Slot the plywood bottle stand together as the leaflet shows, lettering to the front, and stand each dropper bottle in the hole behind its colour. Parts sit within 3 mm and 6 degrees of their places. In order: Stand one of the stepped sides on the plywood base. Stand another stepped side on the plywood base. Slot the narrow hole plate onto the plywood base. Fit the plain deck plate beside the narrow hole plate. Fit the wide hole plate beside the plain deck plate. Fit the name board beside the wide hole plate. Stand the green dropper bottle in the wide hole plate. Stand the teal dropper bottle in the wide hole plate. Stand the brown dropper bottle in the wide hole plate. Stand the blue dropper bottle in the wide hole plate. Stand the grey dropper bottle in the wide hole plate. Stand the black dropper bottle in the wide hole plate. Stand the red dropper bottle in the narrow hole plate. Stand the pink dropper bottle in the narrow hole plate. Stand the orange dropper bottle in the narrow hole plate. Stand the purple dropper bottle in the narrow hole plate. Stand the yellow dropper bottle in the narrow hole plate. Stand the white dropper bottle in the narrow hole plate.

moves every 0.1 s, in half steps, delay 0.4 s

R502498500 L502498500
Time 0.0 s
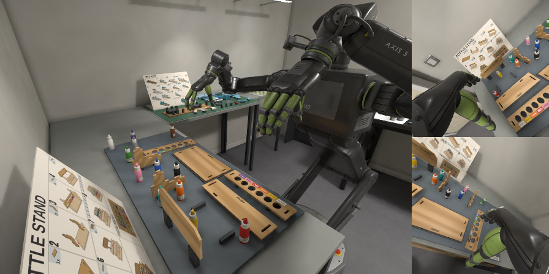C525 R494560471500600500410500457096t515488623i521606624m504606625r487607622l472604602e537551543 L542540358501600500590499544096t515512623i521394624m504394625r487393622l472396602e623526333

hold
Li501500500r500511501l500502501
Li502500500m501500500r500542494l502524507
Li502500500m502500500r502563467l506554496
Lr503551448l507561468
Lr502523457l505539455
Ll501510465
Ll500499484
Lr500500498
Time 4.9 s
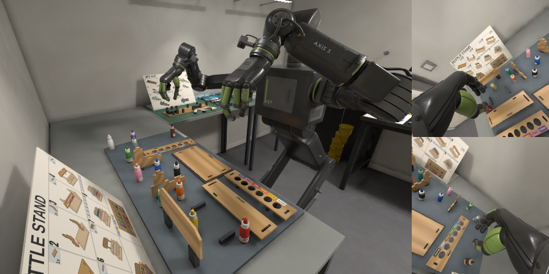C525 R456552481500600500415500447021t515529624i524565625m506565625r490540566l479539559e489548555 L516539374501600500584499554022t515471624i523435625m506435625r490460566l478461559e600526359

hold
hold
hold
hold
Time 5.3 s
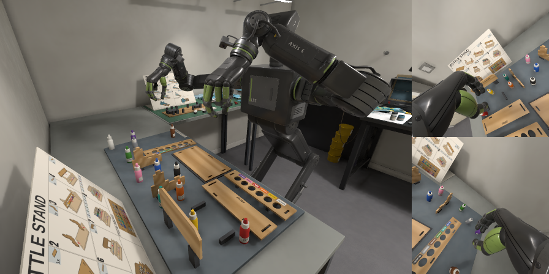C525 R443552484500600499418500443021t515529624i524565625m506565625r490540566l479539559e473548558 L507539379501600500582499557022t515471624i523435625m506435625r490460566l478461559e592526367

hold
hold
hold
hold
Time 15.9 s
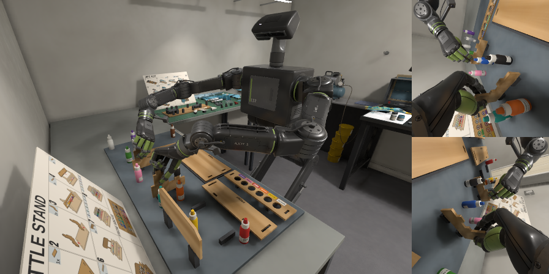C525 R430596425453581466557499418008t515535624i524559625m506558625r490540566l479539559e469554527 L461598385453582467558500418009t515465624i523441625m506441625r490460566l478461559e570559377

Rt501513496i499497498m500495498r500500497l500500498 Lt501488496i499504498m500503498r500500497l501500497
Rt501513495i499495498m500494497l501500497 Lt501488496i499506498m500505498
Rt501511496r500500497l501500497 Lt501490497r500500497l501500497
Ri498494498r500500497 Lr500500497l501500498
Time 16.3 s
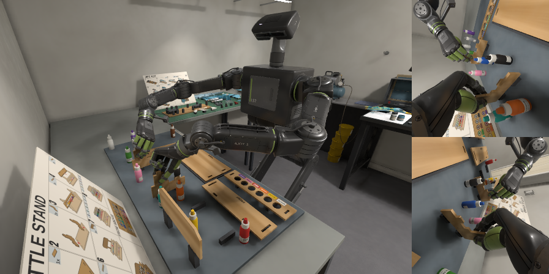C525 R430596425453581466557499418004t515536625i524554626m506555626r490540566l479539559e469554527 L461598384453582467558500418003t515464625i524446626m506445626r490460566l478461559e570559377

Rr500500497l500500498 Ll500500498
R502488502r500500497l500500498 L502488502r500500497l500500498
R502470502 L502470502
R512460508r500501497l500501498 L512458508r500499497l500499498
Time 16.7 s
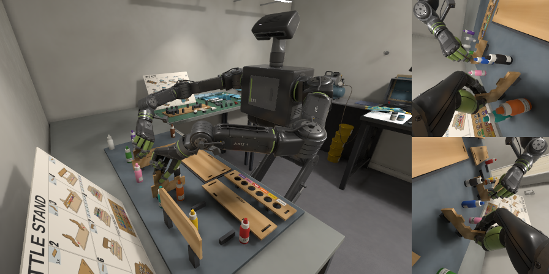C525 R430596425453581466557499418002t515538624i524555625m507555625r490540563l479539556e469554527 L460598384453582467558500418002t515462624i524445625m506445625r490460563l479461556e570559377

R527462521 L532464518e521476482
R547474540 L555474530e542484473
R566482556r500501498l500501499e501484575 L576484544r500499498l500499499
R578492566e504482581 L588492552
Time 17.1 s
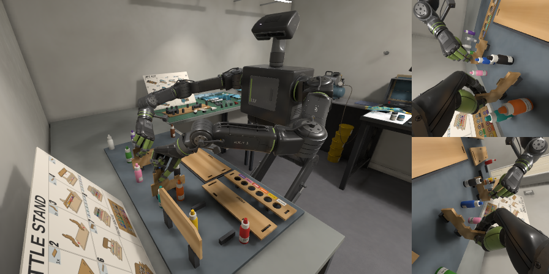C525 R430593425453581466557499418002t515538624i523555625m507554625r490540560l479539554e469553527 L460596384453582467558500418002t515462624i524445625m507445625r490460560l479461554e570558377

R581492569 L592492553
R581496569r499501499l500501499 L592496553r499499499l500499499
R581494568 L590494553
R576500562 L585500550
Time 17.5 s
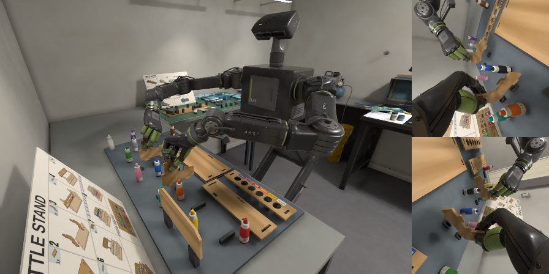C525 R439588433452581466557499418002t515538624i523555625m507554625r490541558l478540552e469549539 L471590390453582467558500418002t515462624i524445625m507445625r490459557l478460552e580555371

R569508558 L578508546
R554518544 L560520535
R532528526 L534530520
R514526509 L516526509
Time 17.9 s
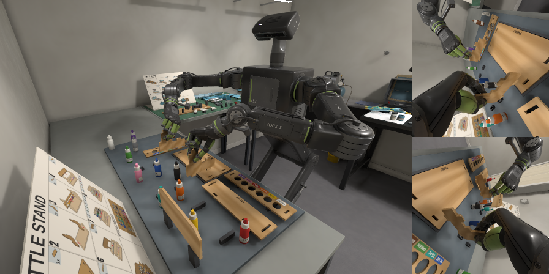C525 R457587448452581466557499418002t515538624i523555625m507554625r490542556l478542551e472546557 L491589402453582467558500418002t515462624i524445625m507445625r490458556l478458551e594555367

R505512503 L507512503
L502500502
hold
hold
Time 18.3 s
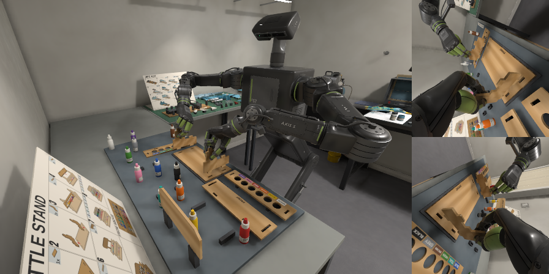C525 R468590457452581466557499418002t515538624i523555625m507554625r490542556l478542551e476547566 L503592409453582467558500418002t515462624i524445625m507445625r490458556l478458551e603557366

R502498500
Ri500495499r500501500
L500500500502500500500
L500502500506500501500
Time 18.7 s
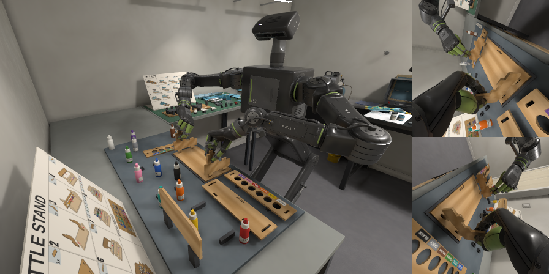C525 R469593458453581466557499418002t515538624i523555625m507554625r490542556l478542551e476548567 L504595410453582467558500418002t515462624i524445625m507445625r490458556l478458551e604558366

L502504500
L502504500
L502504500
L502506500
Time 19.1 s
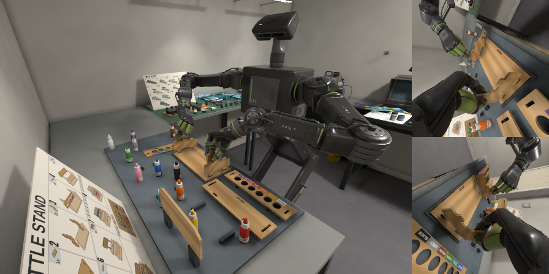C525 R469593457453581466557499418002t515538624i524555626m507554625r490543556l478542551e476548567 L504595410453582467558501418002t515462624i524445625m507445625r490458556l478458551e603558366

L502510500
L500510502t502490497r500499500
L502510502
L502506502
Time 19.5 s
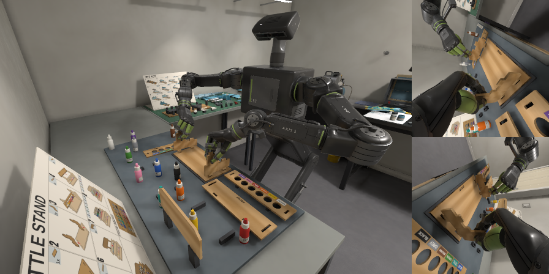C525 R469593457453581466557499418002t515538624i524555626m507554625r490543556l478542551e476548567 L504596410453583469558503418002t515462624i524445625m507445625r489458556l478458551e604559366

hold
hold
hold
R500498500501494494500
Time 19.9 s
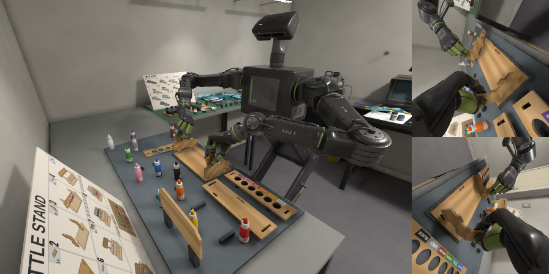C525 R469593457453581466557499418002t515538624i524555626m507554625r490543556l478542551e476548567 L504598410453583469558503418002t515462624i524445625m507445625r490457556l478458551e604560366

R502498500502488489500
R502498500
R502502500
hold
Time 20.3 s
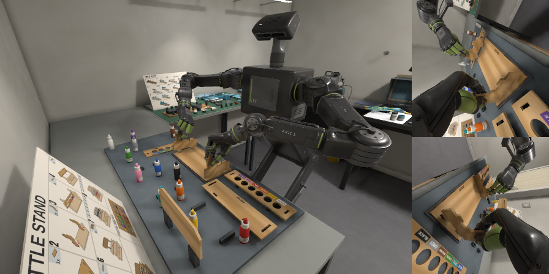C525 R469593457453582466558499418002t516538624i524555626m507554625r490543556l478542551e476548567 L504599410453583469558503418002t515462624i524445625m507445625r490457556l478458551e604560366

R502504500500500498500
R502506502
R502508502
R502508502e500496498
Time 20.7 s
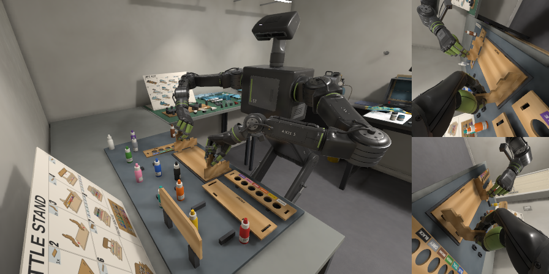C525 R469593457458584465561497421002t516538624i524555626m507554625r490543556l478542551e476548566 L504599410453583469558503418002t515462624i524445625m507445625r490457556l478458551e604560366

R502508500
R502508500 L502500500
R502508502
hold
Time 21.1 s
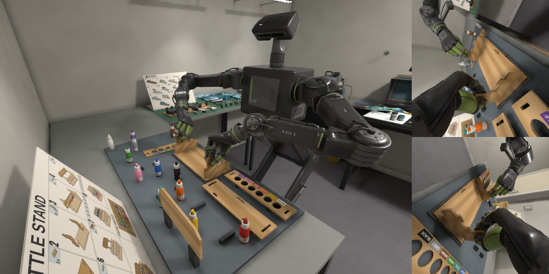C525 R469595457459584464561496421002t516538624i524555626m507554625r490543556l478542551e476549566 L504599410453583469558503418002t515462624i524445625m507445625r490457556l478458551e604560366

hold
R502498500t500505499i499497499m500497499 L502498500t501495498i499503499m500503499
R502496500t499500500i500499500m500499500 L502496500t500501500i500501500m500501500
Rt500498500i500502500m500502500 Lt500502500i500498500m500498500
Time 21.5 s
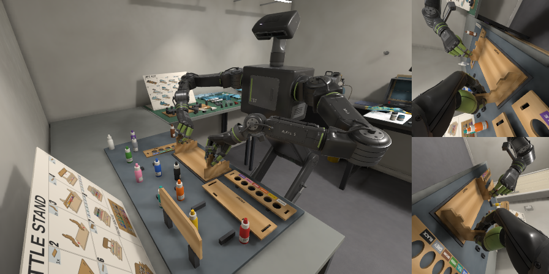C525 R469597457459584464561496421002t515538624i524555626m507554625r490543556l478542551e476548566 L504599410453583469558503418002t515462624i524445625m507445625r490457556l478458551e605560366

Rt500496500i500505500m500504500 Lt500504500i500496500m500495500
Rt500491500i500513500m500511500r500499502l500499501 Lt500508500i501489500m500490500r500501502l500501501
R502494500t500492500i500510500r500500504l501497503 L500494502i500491500r501503503l501502505
R502478502t500495500i500505500m500506500r500499504l500499504 L502478502r500501505l500501503
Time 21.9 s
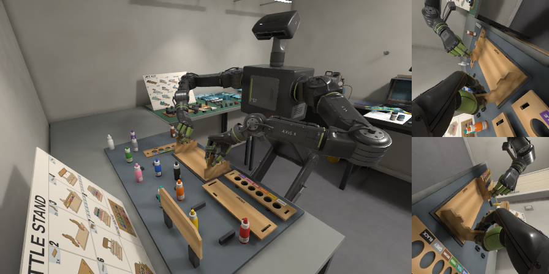C525 R469597457459584464561496421003t515537625i524555626m507555625r490543556l478542551e476548566 L504599410453583469558503418003t515463624i524445625m507445625r490457556l478458551e605560366

R502458502t500499500r501497504l501499503 L502458502r500501503l501501505
R502442502r500498504l500501504 L502440500r500500502l501501504
R500430502r500499505l501499504 L502432500502498500500t500505500i500495500m500495500r500500502
R496418511502500500500l501499504 L506434499506486499500t500517500i500483500m500483500r500500502l501501502e491466496
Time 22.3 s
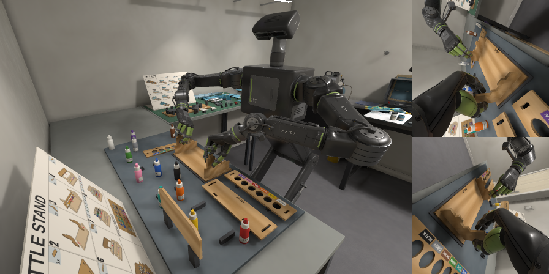C525 R469596457459584464561496421022t515529625i524566626m507565625r490542559l478540553e475548566 L504598410453583469558503418021t515471624i524435625m507435625r490459558l478460554e604560366

R489410525504500499500 L509440494510476498500t500524500i500477500m500477500r500500502l500500502
R479420549504502497500r500500501 L516454489512470498500t500519500r500500502
R472434567504502497500 L523472483514468497500r500500502
R472446573504502497500 L529492480514466497500r500500502
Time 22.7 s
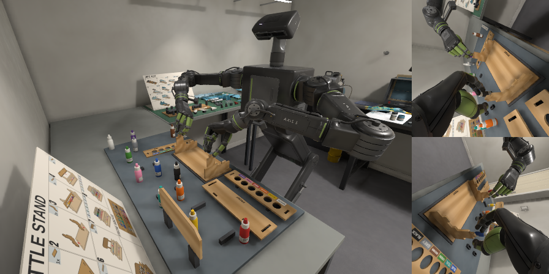C525 R469583458459584464561496421022t515528625i524566626m507565625r490540564l478539558e475545566 L504586409454583469559503420028t515474624i524432625m507432625r490459562l479461558e603555365

R474454566 L532504477514466497500
R480462551502500498500 L532510475514468497500
R484470534 L530514476514468497500
R491492518502502500500 L530516476514468497500
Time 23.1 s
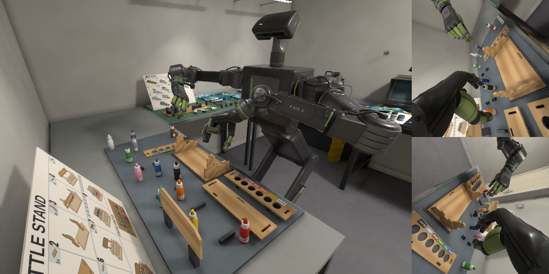C525 R464567469460586467560497420022t515528625i524566626m507565625r490540566l479539559e479540573 L508578406463587467576509436070t515496625i524411625m507411625r490459564l478461560e605550364

R496514509 L530516478514468497500
R501514504502500500500 L530516478514468497500
R502504502 L530516478514468497500
L530516478514468497500
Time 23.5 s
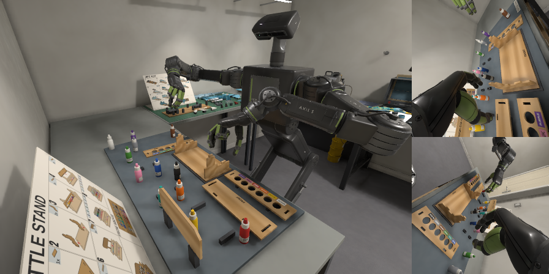C525 R460560479461586467560497420022t515528625i524566626m507565625r490540566l479539559e483538579 L514580402471590469588512455071t515496625i524411625m507411625r490459565l478461560e612551364

L530514478513468495500
L530514478513468495500
L530514476514468497500
L530516478514468497500
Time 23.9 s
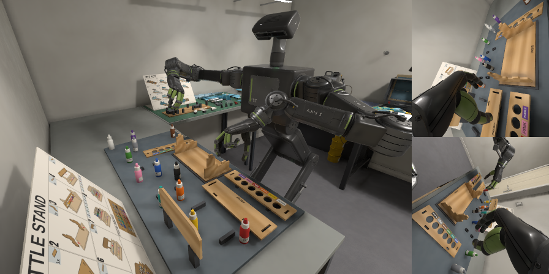C525 R459562480461587469560498420022t515528625i524566626m507565625r490540566l479539559e484539580 L520584397480594473597514479071t515496625i524411625m507411625r490459565l478461560e618552365

L530516478514468497500
L530516478514468497500
L530516478514468497500
L530518478514468497500
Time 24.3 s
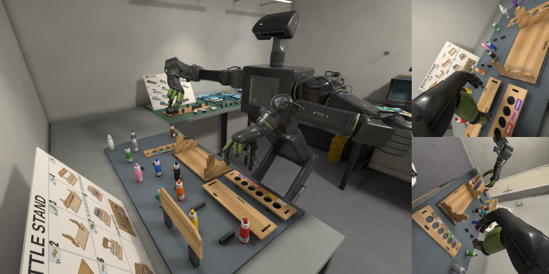C525 R459563480461587469560498420022t515528625i524566626m507565625r490540566l479539559e484539580 L527588392489597479599512505071t515496625i524411625m507411625r490459565l478461560e623553366

L528522478513466495500
L527528480513468495500
L524534485512470498500
L516536489508478498500
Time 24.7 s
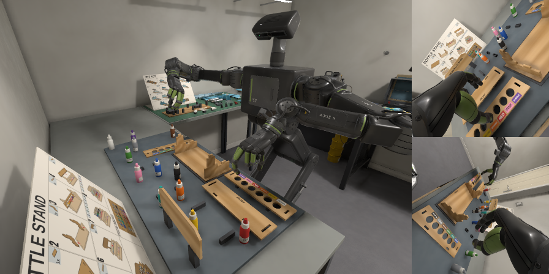C525 R459562480461587469560498420022t515528625i524566626m507565625r490540566l479539559e484539580 L534592387496599489594508533071t515496625i524411625m507411625r490459565l478461560e629552367

L509534494506486499500
L504522499
hold
hold
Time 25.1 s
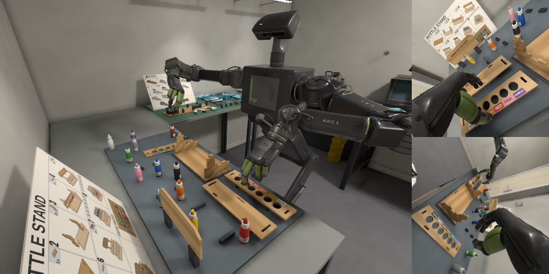C525 R459562480461587469560498420022t515528625i524566626m507565625r490540566l479539559e484539580 L540599383500600498584501554071t515496625i524411625m507411625r490459565l478461560e632553368

hold
hold
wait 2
L500498500
hold
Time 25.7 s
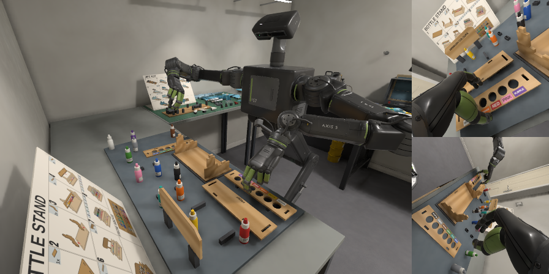C525 R459562480461587469560498420022t515528625i524566626m507565625r490540566l479539559e484539580 L540603383500600500582500558071t515496625i524411625m507411625r490459565l478461560e633554368

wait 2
Rt500499500i500502500
Rt500491502i499512502m499492494
Rt500476502i496526502m498479476
Rt500466499i493533498m499478459
Rt500469497i493527496m500488463
Ri495515496m501500476
Rm501501489
hold
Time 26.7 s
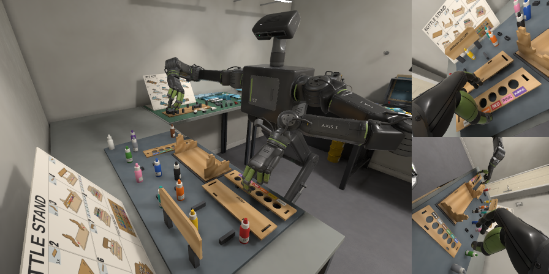C525 R459562480461587469560498420029t515523626i524573627m506560621r490540566l479539559e484539580 L540603383500600500582500558071t515496625i524411625m507411625r490459565l478461560e632554368

Rm500500497
Rt500509502i499489502 L502504502
L502516502
Rt500508501 L504526499e500502502
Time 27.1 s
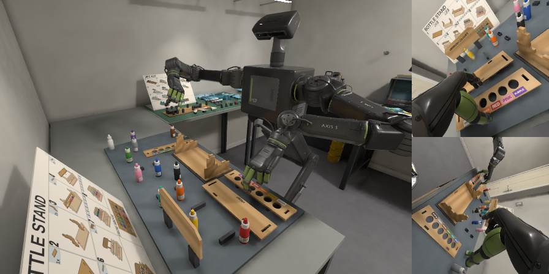C525 R459562480461587469560498420071t515489623i516606624m506544577r490540566l479539559e484539580 L540603383500600500582500558071t515496625i524411625m507411625r490459565l478461560e632554368

Rt500504500i500496500 L502526500
Rt500503500 L502522500t500495500i500505500m500505500
Rt500503500 L502516502
Rt500505500i500496500 Li500505500m500505500
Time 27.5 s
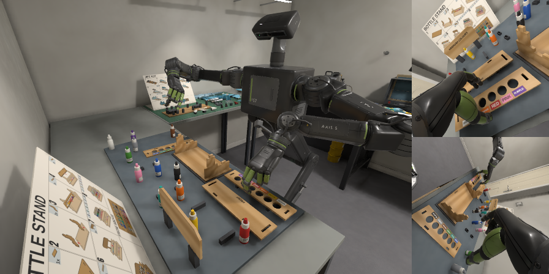C525 R459562480461587469560498420064t515492624i515599625m506544574r490540566l479539559e484539580 L540604383500600499582500558071t515496625i524411625m507411625r490459565l478461560e633555368

Rt500502500i500500499 L500500500t500496500i500505500m500505500
Rt500506500i500493500r500500499 Lt500496500i500505500m500505500
Rt500499500i500502500r500501500 Lt500496500i500505500m500505500
Rr500500501 Lt500501500i500505500m500502500
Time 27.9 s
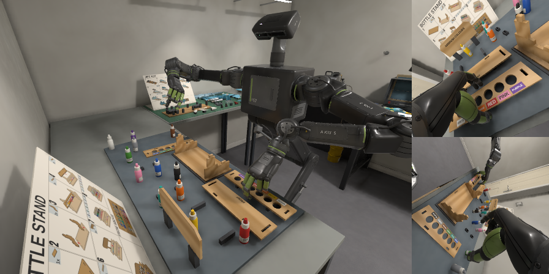C525 R459562480461587469560498420054t515499625i515593626m506544574r490540566l479539559e484539580 L541610383500600500582500558064t515493625i524414625m507414625r490459565l478461560e633556368

Rr500500501 Lt500492500i499503500m500503500l500500499
Lt501482498i499506499m499507498r500500497l501500497
Lt502474496i499509498m499510497
Lt502477496i499511498r500500497
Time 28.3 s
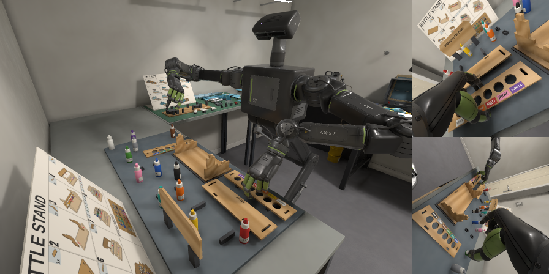C525 R459562480461587469560498420047t515504625i515588626m506544574r490540566l479539559e484539580 L540610383500600500582500558056t515490625i524419625m507419625r490459565l478461560e633556368

Lt501476496i499513498m500513497r500500497l501500498
Ll501500498
L502486502r500500497l500500498
L502466502r500500497l500500498
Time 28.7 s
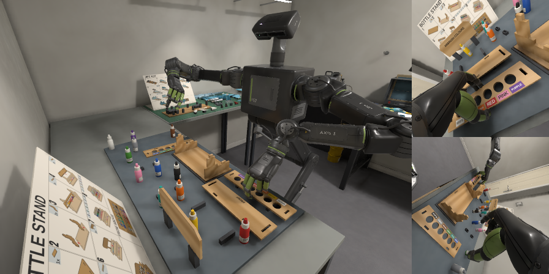C525 R459562480461587469560498420051t515502625i515592626m506544574r490540566l479539560e484539580 L540610383500600500582500558054t515488625i523420625m506420625r490459564l479461558e633556368

L499440504
L494416511r500499497l500499498
L482408524
L469416539e428492486
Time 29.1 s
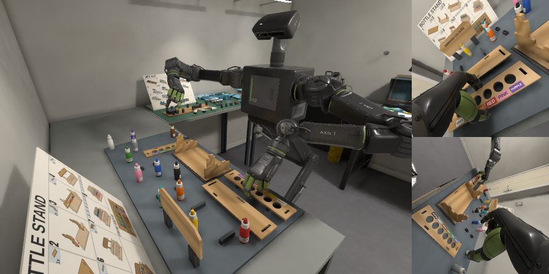C525 R459562480461587469560498420052t515502625i515592626m506544574r490540566l479539560e484539580 L541609383500600500582500558053t515488624i523420625m506420625r490460560l479461555e633555368

L456436556r499499499l500499499e403500485
L445462572e380510491
Re502494502 L441484581e368516504
L441494583e371518516
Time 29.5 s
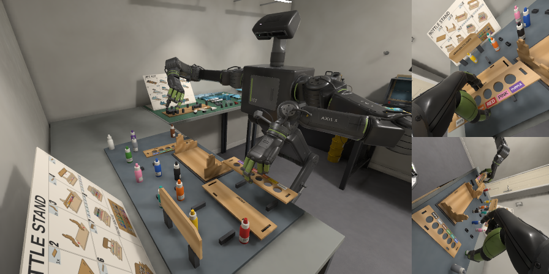C525 R459562480461587469560498420052t515502625i515592626m506544574r490540566l479539560e484539580 L539594385500600499582500558053t515488624i523420625m506420625r490459557l479460552e629553367

L443500585500500500500e376516525
L444502587e380496532
L444502589e387464535
L446504586e397444537
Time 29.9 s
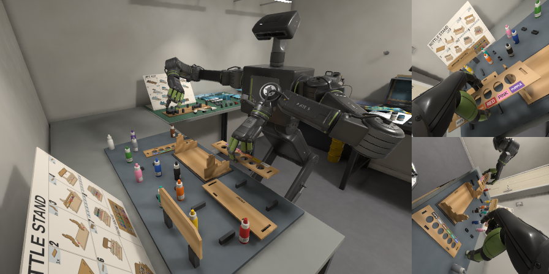C525 R459563480461587469560498420052t515502625i515592626m506544574r490540566l479539560e484538580 L527584399500600499582500558053t515488624i523420625m506420625r490458556l478459552e605554365

L448508586e405454545
L447516584e411464554
L452528575e425482554
L463544560
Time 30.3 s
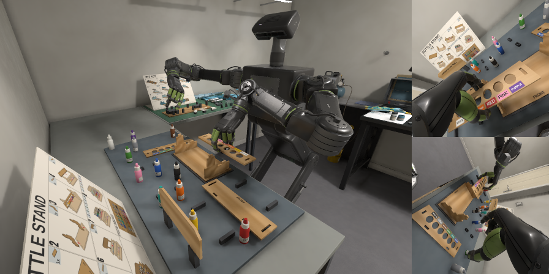C525 R459563480461587469560498420052t515502625i515592626m506544574r490540566l479539560e484538580 L514585418501600499582500558053t515488624i524420625m506420625r490458556l478459552e578552371

L476548542
L490542520
L499530506
hold
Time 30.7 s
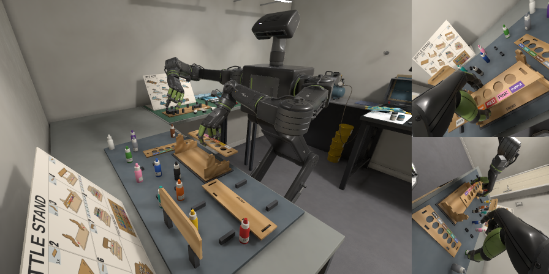C525 R459563480461587469560498420052t515502625i515592626m506544574r490540566l479539560e484538580 L502589436501600499582500558053t515488624i524420625m506420625r490458556l478459552e559544383

hold
hold
hold
hold
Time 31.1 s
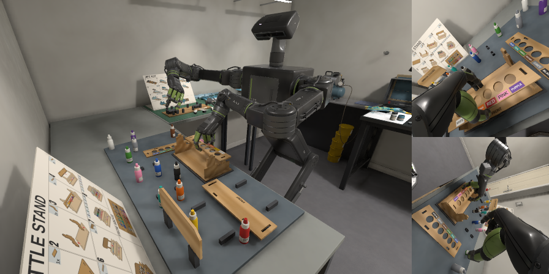C525 R459563480461587469560498420052t515502625i515592626m506544574r490540566l479539560e484538580 L499599442501600499582500558053t515488624i524420625m506420625r490458556l478459552e554550388

L504498497
hold
hold
hold
L504500499
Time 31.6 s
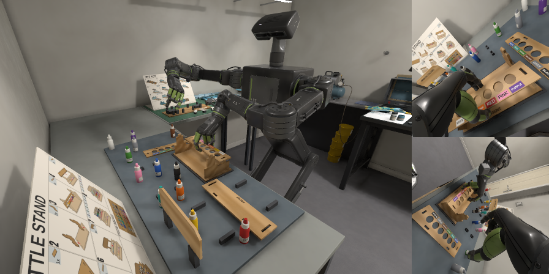C525 R459563480461587469560498420052t515502625i515592626m506544574r490540566l479539560e484538580 L499599442500600499582500558053t515488624i524420625m506420625r490458556l478459552e554550388

L506502501
L504502501
L504502499
L502504500t500476496r500499499l500499499
L502506500
L502506500
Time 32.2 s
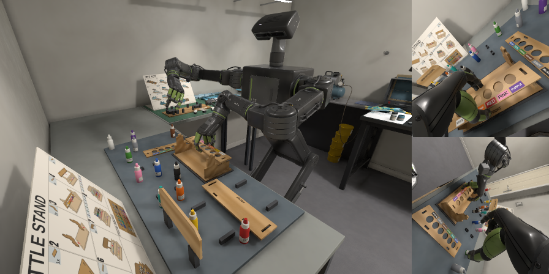C525 R459563480461587469560498420052t515502625i515592626m506544574r490540566l479539560e484538580 L499599442500600499582500558053t515488624i524420625m506420625r490458556l478459552e554551387

L504504499
L504502499
hold
hold
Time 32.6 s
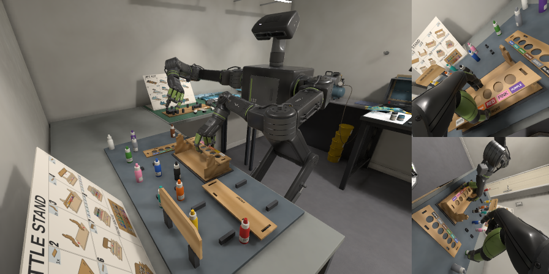C525 R459563480461587469560498420052t515502625i515592626m506544574r490540566l479539560e484538580 L499601442500600499582500558053t514488624i524420625m506420625r490457556l478458551e555551388

L502498500
hold
L502504500502500502500
L502508500
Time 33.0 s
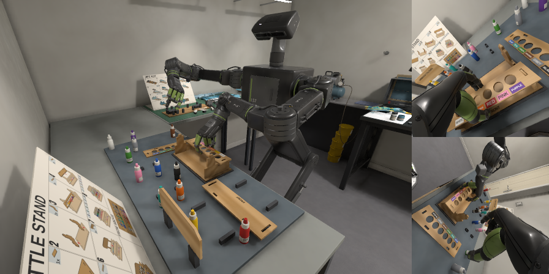C525 R459563480461587469560498420052t515502625i515592626m506544574r490540566l479539560e484538580 L499602442500600499582500558053t514488624i523420625m506420625r490457555l478458551e555552387

L504508499502498502500
L504508499
hold
hold
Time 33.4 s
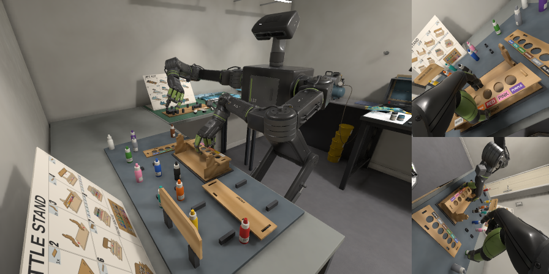C525 R459563480461587469560498420052t515502625i515592626m506544574r490540566l479539560e484538580 L499602442500600500582500558053t514488624i523420625m506420625r490457555l478458551e555552387

L502498500t501482497i500509499m500509498
L502496500t500494500i500503500m500503500
Lt500501500i500499500m500499500
Lt500503500i500497500m500497500
Lt500504500i500495500m500495500
L502494500t501508500i500490500m500491500r500501504l501502503
L502480498t501506500i500493500l501503505e498482498
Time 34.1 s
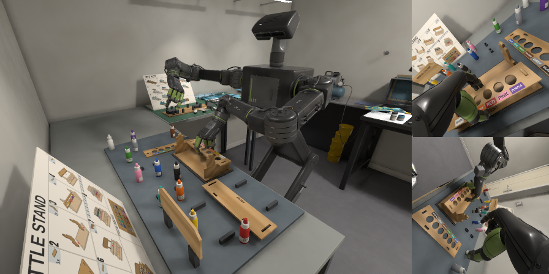C525 R459563480461587469560498420052t515502625i515592626m506544574r490540566l479539560e484538580 L499604442500600501581500558053t514489624i524420625m507420625r490457555l478458551e555554387

L503462493i500495500r500502507l500501503
L504448471t500504500i500495500m500495500r500501503l501502503
L507444444r500500502l501501503
L508452417t500503500r500500502
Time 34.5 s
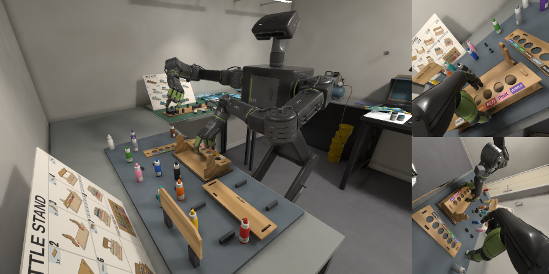C525 R459563480461587469560498420052t515502625i515592626m506544574r490540566l479539560e484538580 L499603442499600501581500558064t514494624i524414625m507414625r490458556l478458551e555553387

L509466400
L512486396r500500502l500500502e579486448
L518502396498502500500m500499500r500500502
L528510396r500500502
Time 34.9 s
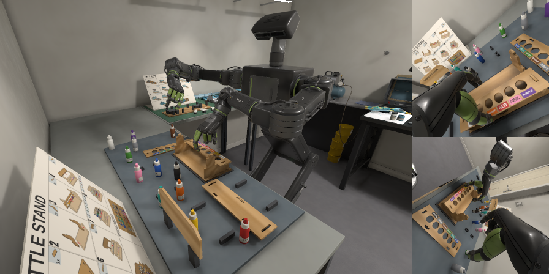C525 R459563480461587469560498420052t515502625i515592626m506544574r490540566l479539560e484538580 L500594436500600501581500558078t515500624i524407625m507407625r490459562l479461556e559547383

L537514399
L539514400
L542514402e591496478
L544516402
